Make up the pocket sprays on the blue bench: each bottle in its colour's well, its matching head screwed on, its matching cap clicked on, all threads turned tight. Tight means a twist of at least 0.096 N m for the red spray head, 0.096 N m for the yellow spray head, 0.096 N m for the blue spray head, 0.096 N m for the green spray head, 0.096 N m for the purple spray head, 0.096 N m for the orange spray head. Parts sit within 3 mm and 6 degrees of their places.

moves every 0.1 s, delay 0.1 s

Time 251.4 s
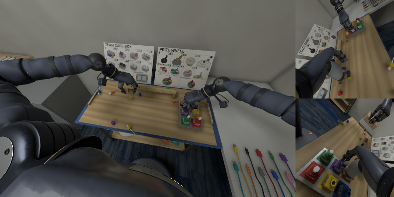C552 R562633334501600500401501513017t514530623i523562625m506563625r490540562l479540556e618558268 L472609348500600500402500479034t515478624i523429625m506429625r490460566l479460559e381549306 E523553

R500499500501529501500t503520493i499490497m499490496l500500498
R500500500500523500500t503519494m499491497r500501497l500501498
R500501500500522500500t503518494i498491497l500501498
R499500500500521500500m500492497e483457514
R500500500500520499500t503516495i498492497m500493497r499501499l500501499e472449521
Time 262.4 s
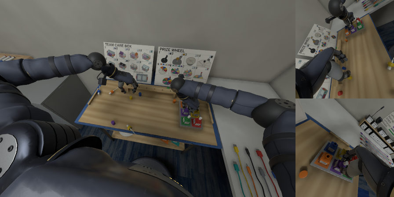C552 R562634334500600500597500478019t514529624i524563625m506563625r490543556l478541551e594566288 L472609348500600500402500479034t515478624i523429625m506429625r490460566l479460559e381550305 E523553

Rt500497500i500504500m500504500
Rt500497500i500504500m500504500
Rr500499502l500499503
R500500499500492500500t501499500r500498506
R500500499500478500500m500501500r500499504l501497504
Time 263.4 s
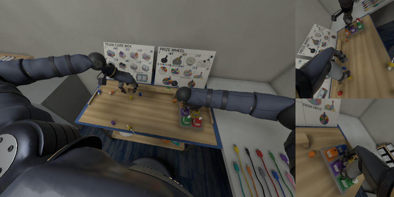C552 R562633334500600500587500549029t515525624i524569625m506569625r490539564l479539558e604558281 L472609348500600500402500479034t515478624i523429625m506429625r490460566l479460559e381550305 E523553

R500500500500440500500l500500501e533481467
R500500500500439501500r500501501
R500499500500439501500r500501501e523476471
R501499500501453501500
R501498501501474501500
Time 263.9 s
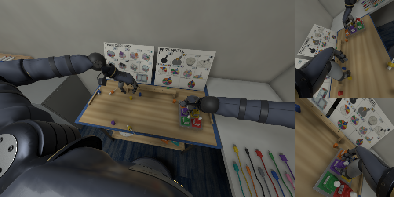C552 R562635334501600499494501600029t515524624i524569625m506569625r490540566l479539559e619548266 L472610348500600500402500479034t515478624i523429625m506429625r490460566l479460559e381550306 E523553

R500500501500488501500
R500500501500493501500
R501500500500494501500
R500500500500493500500
R500499500500493500500
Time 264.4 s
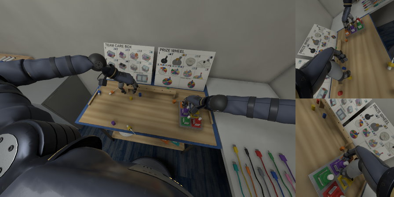C552 R562635334500600500465500594029t515524624i524569625m506569625r490540566l479539559e620543264 L472610348500600500402500479034t515478624i523429625m506429625r490460566l479460559e381550306 E523553

R500500500500493500500
R500500500500493500500e493487505
R500500500500492500500
R500500500500492500500
R500499500500493500500
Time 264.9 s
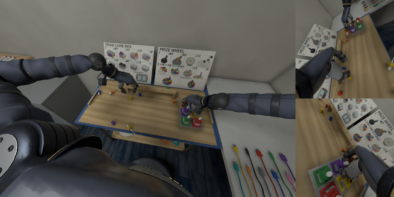C552 R562634334500600500453500588029t515524624i524569625m506569625r490540566l479539559e617537267 L472610348500600500402500479034t515478624i523429625m506429625r490460566l479460559e381550305 E523553

R499500500500493500500
R500500500500493500500
R501500501500493500500e487486508
R502499501500493500500e501501499
R500500500500491500500e518523489
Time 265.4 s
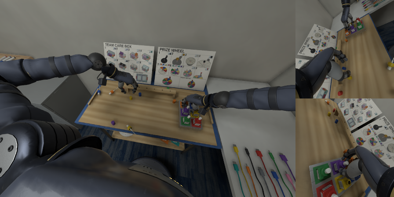C552 R562634334500600500441500581029t515524624i524569625m506569625r490540566l479539559e611529271 L472610348500600500402500479034t515478624i523429625m506429625r490460566l479460559e381550305 E523553

R499500499500485500500
R500500499500480500500
R501500499500478500500e519552483
R500500499500478500500
R500500500500477500500e503536495
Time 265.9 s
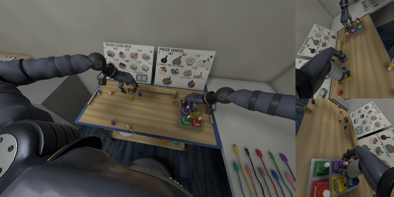C552 R561634334500600500421500561029t515524624i524569625m506569625r490540566l479539559e621549264 L472609348500600500402500479034t515478624i523429625m506429625r490460566l479460559e380550306 E523553

R500499501500468500500e495540503
R501501500500456500500
R501501500500446500500
R499500500500441500500
R498499500500445500500e462501539
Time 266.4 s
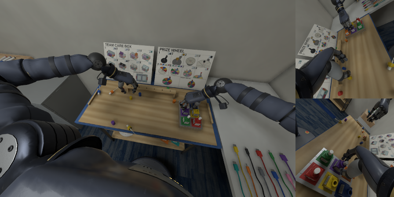C552 R562634334500600500400500498029t515524624i524569625m506569625r490540566l479539559e616566269 L472609348500600500402500479034t515478624i523429625m506429625r490460566l479460559e380550306 E523553

R498499500500455499500
R500499500500471499500t500505500i500495500m500496501
R501500500500487499500
Rt500505500i500495500m500496500
Rt500501500i500499500m500499500
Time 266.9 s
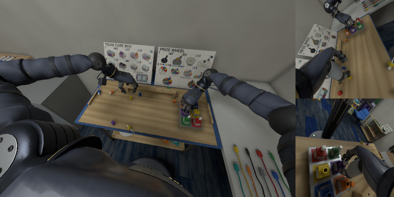C552 R562634334499600500423499436023t515528624i524565625m506566626r490540566l479539559e603567281 L472610348500600500402500479034t515478624i523429625m506429625r490460566l479460559e381550305 E523553

R500500501500508499500t501510497i499495498m500495498r500500499l500500499
R499500501500520499500t502521493i498490497m500491496r500500497l501500497
R500501500500535500500t503525491i498487496m500489495e526499478
R501501499500549500500r500500497l501501497
R502500498500556500500t504523491i498486495m499489495r500500497l501501497
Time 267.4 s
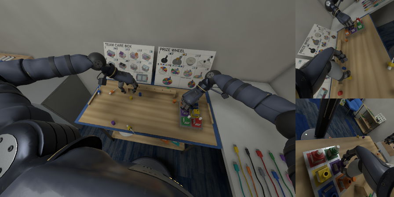C552 R562634334501600500409501460017t514531624i524564625m506563625r490540564l479539557e609567277 L472610348500600500402500479034t515478624i523429625m506429625r490460566l479460559e381550305 E523553

R501500498501556501500t504523492i498486496m499489496e533490463
R500500499501551501500t504521492i498487496m499490496r500500497l500500498e525478471
R500500500501540501500t504520493i498488496m500491497l500500498
R500500500501530500500t504519494m500492497r500501497l500500498e508478491
R500500500500525500500t504517495i498490497m500493498l500501498
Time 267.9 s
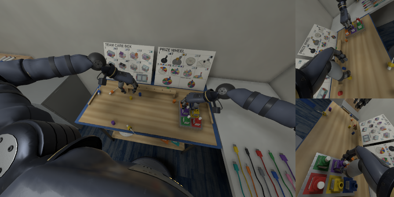C552 R562634334500600500412500548017t514531624i524564625m506562624r490540559l479540554e623560261 L472610348500600500402500479034t515478624i523429625m506429625r490460566l479460559e381550306 E523553

R500500500500524500500t503511497i498493498m500496499r500501498e499475502
R500500500500524500500t503510497m500497499r500501498e495471507
R499500499500524500500i499494498l500501499
R499500499500524500500r499501499
R500500499500524501500t502512497i499493498r499502499
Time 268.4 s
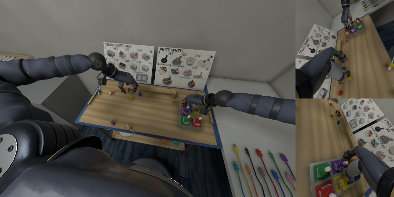C552 R562634334501600500442500581018t515530624i524564625m506563625r490541556l478541551e622547262 L472609348500600500402500479034t515478624i523429625m506429625r490460566l479460559e381550306 E523553

R500500500500524501500t503515496i499492498m500494498
R500501501500526500500t503519494i498490497m500493497
R500501501500537499500i498489497m500492497e495521507
R499500501500548500500
R499500501500556500500m499493497e478522527
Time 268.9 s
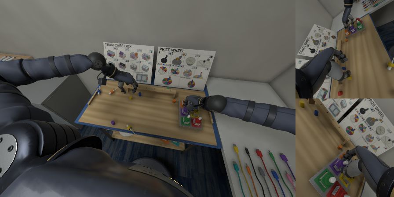C552 R562634334500600500489500599018t515531624i524564625m506563625r490543556l478542551e623556261 L472609348500600500402500479034t515478624i523429625m506429625r490460566l479460559e381550306 E523553

R500500500500560500500
R500501500500561499500t504517495i498490497e463521537
R500501500499562499500
R500501499499562499500e459514533
R499501499499561500500m500495498e461497531
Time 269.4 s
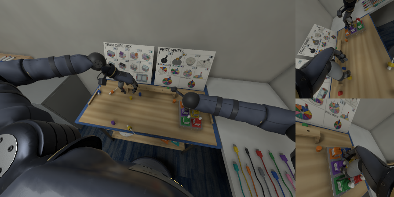C552 R562634335499600501582500558017t515531624i523564625m506562624r490543556l478542551e608568277 L472610348500600500402500479034t515478624i523429625m506429625r490460566l479460559e381550306 E523553

R499500500499552500500e467496524
R500500499499541499500t502514496i499491498e476495516
R500500499499524500500t501506498i500496499m500498499
R500500500499509500500t500499500i500501500m500501500
Rt500498500i500502500m500502500
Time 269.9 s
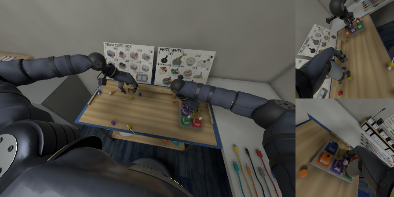C552 R562634334500600501598500479018t515530624i524564626m505562624r490543556l478542551e594568287 L472610348500600500402500479034t515478624i523429625m506429625r490460566l479460559e381550305 E523553

Rt500497500i499503500m500503500
Rt501497500i500504500m500503500
Ri500503500
Rt500498500m500502500r500499502l500499501
R500499500500499500500m500502500r501496503l501497503
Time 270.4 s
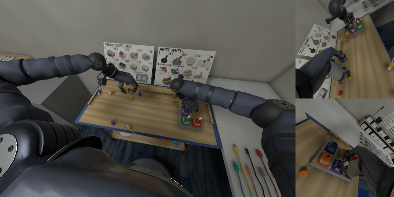C552 R562634334500600500598500478027t515526624i523569626m506566625r490543556l478542551e593568287 L472610348500600500402500479034t515478624i523429625m506429625r490460566l479460559e381550305 E523553

R500499500500489500500r500499505l501498505
R501499500500475500500m501502501r500499504e511488496
R501500499500460500500r500501505l500500502
R500500499500447500500l500500502e529478484
R500500499500441500500r500500503
